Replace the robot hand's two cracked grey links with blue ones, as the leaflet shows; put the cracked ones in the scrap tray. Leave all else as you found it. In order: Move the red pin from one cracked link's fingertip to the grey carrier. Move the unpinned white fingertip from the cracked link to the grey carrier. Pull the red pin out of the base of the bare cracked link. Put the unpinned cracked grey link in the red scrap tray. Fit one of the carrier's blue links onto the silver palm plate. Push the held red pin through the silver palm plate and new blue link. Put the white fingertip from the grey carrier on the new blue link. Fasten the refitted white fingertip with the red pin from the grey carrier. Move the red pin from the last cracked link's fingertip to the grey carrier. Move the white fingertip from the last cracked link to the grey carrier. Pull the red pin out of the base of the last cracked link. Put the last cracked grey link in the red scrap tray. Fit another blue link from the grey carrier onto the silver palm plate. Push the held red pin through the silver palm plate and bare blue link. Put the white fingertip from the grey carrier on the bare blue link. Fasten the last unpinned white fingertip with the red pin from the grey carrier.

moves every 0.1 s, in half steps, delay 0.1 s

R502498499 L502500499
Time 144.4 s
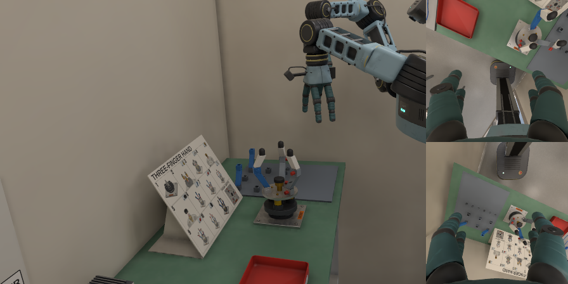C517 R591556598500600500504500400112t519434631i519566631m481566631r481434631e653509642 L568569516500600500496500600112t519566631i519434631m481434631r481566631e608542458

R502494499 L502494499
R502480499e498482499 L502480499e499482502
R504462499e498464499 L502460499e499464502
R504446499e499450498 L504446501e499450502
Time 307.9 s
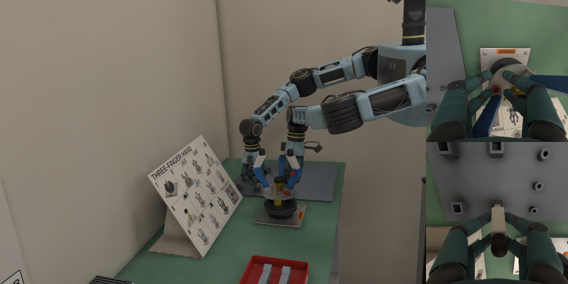C517 R526654603500600502593500464015t519486630i519517631m481505627r481493627e587567638 L557637565486598488466484407016t519516631i519484631m481483631r481520631e580567498

R516410477498500499500 L530400497501502498500r500497500e491454487
R524392463496498499500 L537388477502502494500e492446461
R534382449 L544382451505502489500
R541380436495496497500e499442510 L546392417506502483500
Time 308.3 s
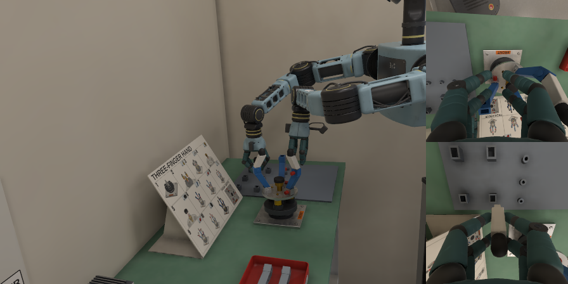C517 R528641600500600501593500464015t519486630i519517631m481505627r481493627e587560643 L562622565487599489465485407016t519516631i519484631m481483631r481517631e578560494

R545382429495498497500 L544408387506504479500
R549386424495498497500 L537434365506504477500
R552392418495498497500 L529456355506504477500
R556404413 L521476348506502483500
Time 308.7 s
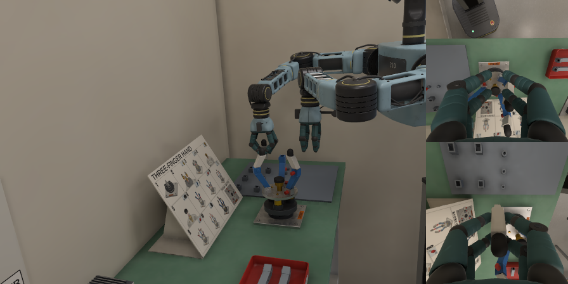C517 R537618587500600497594499465015t519486630i519517631m481505627r481493627e588551645 L570604545498600495462495408016t519516631i519484631m481483631r481517631e580553475

R558420412499500496500 L511488346505500487500
R551452422e483476461 L503498344
R543484439501502496500 L496502342501498498500
R528514464 L491502345499498502500
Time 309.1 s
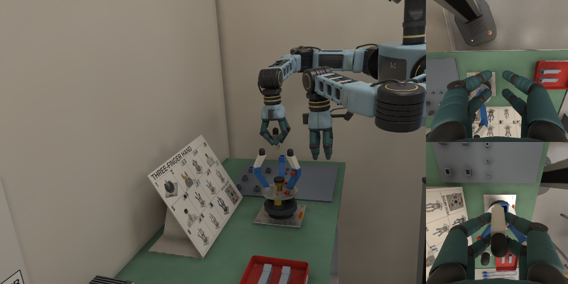C517 R546606573502600497594497465015t519486630i519517631m481505627r481493627e586545641 L571602518504600499461501408016t519516631i519484631m481483631r481517631e594554450

R515528483 L486498346499496504500
R505526495 L486494348498496506500
L486490348498496506500
R503504503500500500500 L489486352499498504500
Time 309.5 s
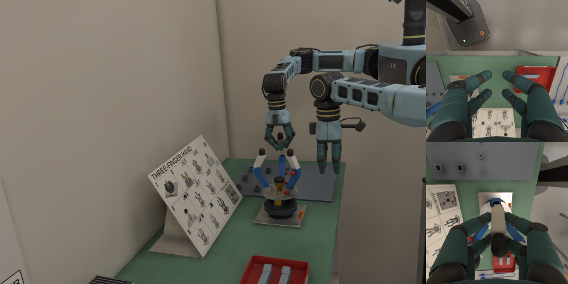C517 R548610569503600497594496465015t519486630i519517631m481505627r481493627e584546637 L569602491502600500463501407016t519516631i519484631m481483631r481517631e614553433

L492482364
L498482390
R501498502 L500486421498500501500
L501492457
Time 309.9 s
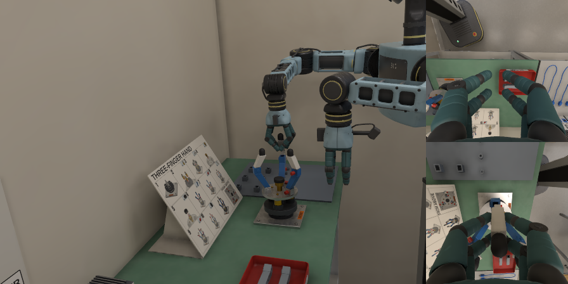C517 R548610569503600497594496465015t519486630i519517631m481505627r481493627e584546637 L567599468500600501463501407016t519516631i519484631m481483631r481517631e631551427

L501496482
hold
hold
hold
hold
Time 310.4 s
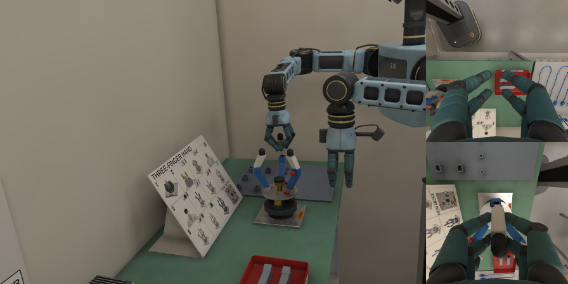C517 R548610569503600497593496465015t519486630i519517631m481505627r481493627e584546637 L567599464500600500464500407016t519516631i519484631m481483631r481517631e634550427

hold
R503500505 L503498505
L502498507
hold
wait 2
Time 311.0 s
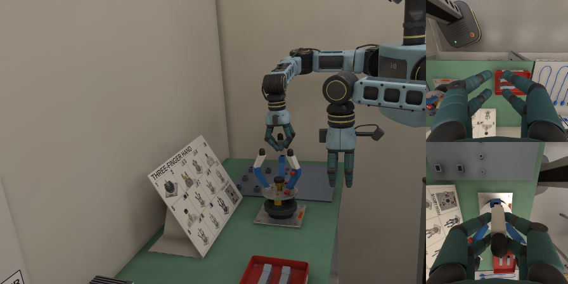C517 R548610570503600497594496465015t519486630i519517631m481505627r481493627e584546638 L567599465500600500464500407016t519516631i519484631m481483631r481517631e634550427

R501502504
R500508506499502502500
R500514506
R501516504
R501512502
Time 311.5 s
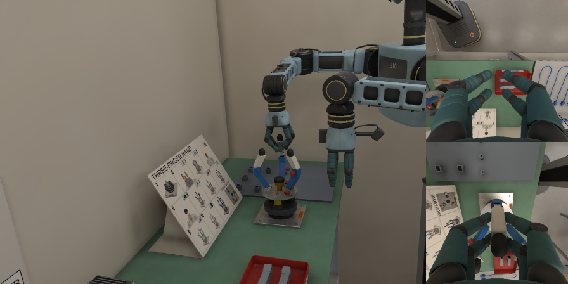C517 R548612570502600497593497464015t519486630i519517631m481505627r481493627e585547638 L567599465500600500464500407016t519516631i519484631m481483631r481517631e634550427

hold
R503502503t500512496i500478491
hold
hold
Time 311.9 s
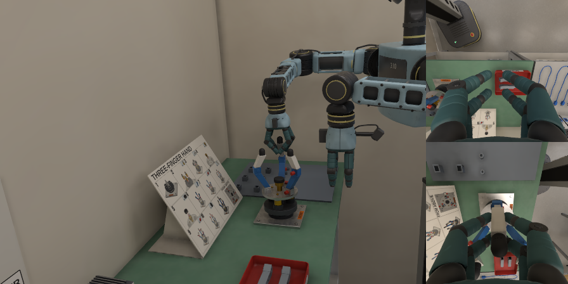C517 R548613570502600497593497464015t519486630i519517631m481505627r481493627e584548638 L567599465500600500464500407016t519516631i519484631m481483631r481517631e634550427

R503508503
R501516502
R502524501
R502522501
